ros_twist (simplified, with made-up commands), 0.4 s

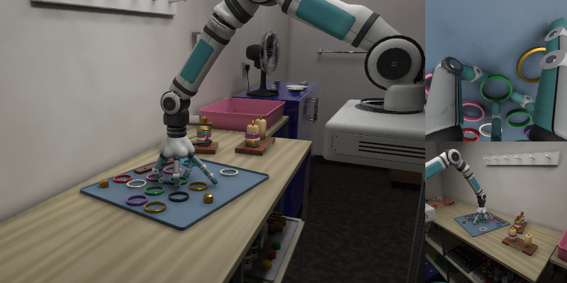R 627 20 7, 0 -1 -100, 14 99 -1, 55, tips 0 -35 135, 113 -37 129, 21 29 135, -20 29 135, -109 -35 132. Base. Camera 35 965 443, 43 -86 -27, -89 -45 0

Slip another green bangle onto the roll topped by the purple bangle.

twist: {linear: {x: 0.000, y: 0.000, z: 0.023}, angular: {x: 0.00, y: 0.00, z: 0.00}}
gripper: {position: 0.040}
thumb: {thumb_x: 0.000, thumb_y: -0.008, thumb_z: 0.008}
index: {index_x: -0.016, index_y: 0.006, index_z: 0.013}
middle: {middle_x: -0.003, middle_y: -0.003, middle_z: -0.005}
ring: {ring_x: 0.003, ring_y: -0.003, ring_z: -0.004}
little: {little_x: 0.017, little_y: 0.006, little_z: 0.014}
cmd_vel: {linear: {x: 0.000, y: 0.000}, angular: {z: 0.000}}
